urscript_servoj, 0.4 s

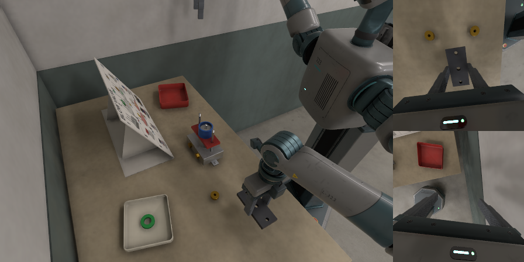R joints -18 131 26 87 128 -94 14, 522 -499 347, 0 0 -100, 0 -100 0, 128. L joints 104 68 -102 127 95 -88 -12, 464 354 62, -1 0 -100, -94 -34 0, 56. Torso joints 629. Base. Camera 705 638 694, -12 -70 -71, -99 15 2
servoj([-0.3109, 2.2831, 0.4475, 1.5108, 2.2414, -1.6426, 0.2396]) # right
rq_move(0) # right
servoj([1.8079, 1.1805, -1.7756, 2.2127, 1.6520, -1.5321, -0.2015]) # left
rq_move(144) # left
set_torso([0.629])
set_base([0.000, 0.000, 0.0000])

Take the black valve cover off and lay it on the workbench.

servoj([-0.3101, 2.2820, 0.4467, 1.5133, 2.2401, -1.6413, 0.2408]) # right
servoj([1.7371, 1.1832, -1.8373, 2.2216, 1.5508, -1.4437, -0.1917]) # left
rq_move(164) # left
set_base([0.000, 0.000, 0.0001])
